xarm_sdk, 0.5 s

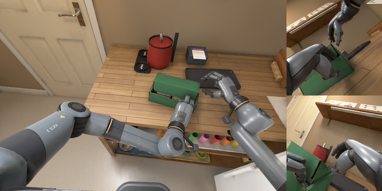R 540 -260 148, 65 43 -62, 66 8 75, 34, tips 17 21 124, 26 72 124, 6 73 125, -13 40 66. L 477 -187 60, 72 -27 -64, -59 25 -77, 37, tips 16 -21 123, 26 -74 125, 6 -75 125, -13 -40 66. Base. Head 2 52. Camera 124 2 592, 61 2 -79, 3 -100 0
right.set_servo_cartesian([539.6, -260.4, 147.8, 129.6, -13.3, 112.8])
right.set_gripper_position(305)
right.move_thumb(17.0, 21.2, 123.9)
right.move_index(25.8, 71.6, 124.4)
right.move_middle(5.6, 72.7, 124.7)
right.move_ring(-13.1, 40.0, 66.5)
left.set_servo_cartesian([477.5, -186.8, 60.3, -129.8, 0.9, -111.5])
left.set_gripper_position(327)
left.move_thumb(16.4, -21.0, 123.5)
left.move_index(26.0, -74.3, 124.8)
left.move_middle(5.6, -74.7, 124.7)
left.move_ring(-13.1, -39.9, 66.5)
base.move(0.0, 0.0, 0.0)
head.move(2.0, 52.1)

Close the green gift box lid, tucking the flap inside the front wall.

right.set_servo_cartesian([561.7, -220.3, 145.3, 131.0, -14.3, 115.1])
right.set_gripper_position(307)
right.move_thumb(17.1, 21.0, 123.9)
right.move_index(26.1, 72.1, 124.4)
right.move_middle(5.6, 72.6, 124.6)
right.move_ring(-13.3, 40.7, 65.7)
left.set_servo_cartesian([478.0, -187.3, 58.9, -130.1, 0.9, -111.7])
left.set_gripper_position(314)
left.move_thumb(16.6, -21.5, 123.5)
left.move_index(26.1, -70.7, 124.0)
left.move_middle(5.6, -76.4, 125.2)
left.move_ring(-13.2, -40.3, 66.0)
base.move(-0.1, 0.0, 0.0)
